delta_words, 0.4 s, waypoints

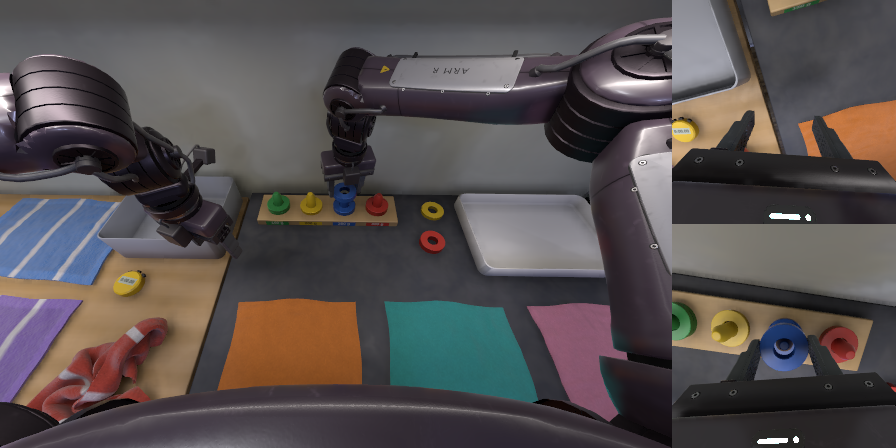R 22 435 445, -3 98 17, 98 0 21, 58. L -225 391 252, 3 100 9, 94 0 -34, 73. Base. Head 0 52. Camera 522, 0 79 61, 100 0 0

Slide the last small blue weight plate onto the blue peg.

R right 1 down 10 tipaway 0 close 8 L right 0 tipaway 0 B500500500 E499500
